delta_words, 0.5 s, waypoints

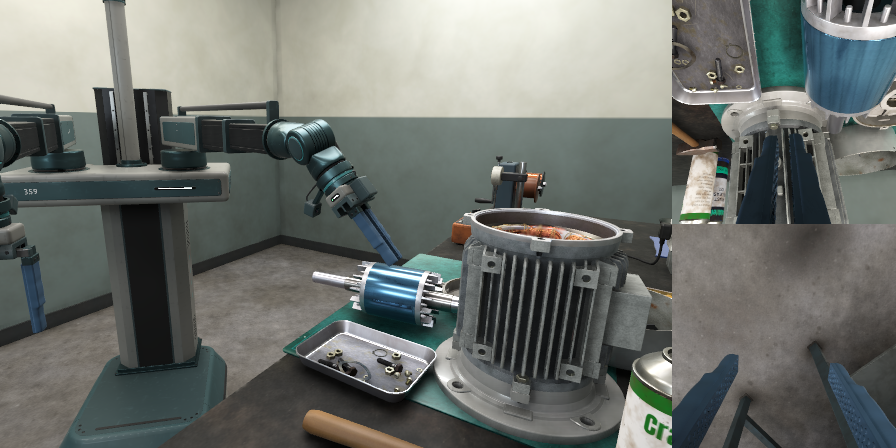R -452 273 509, 0 100 0, 98 0 22, 80. L 94 214 644, 57 75 -33, 50 0 87, 9. Camera 1164, 0 24 97, 100 -1 0

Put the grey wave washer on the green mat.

R right 0 tipaway 0 L left 64 up 6 near 88 tipnear 1 tipright 1 open 1
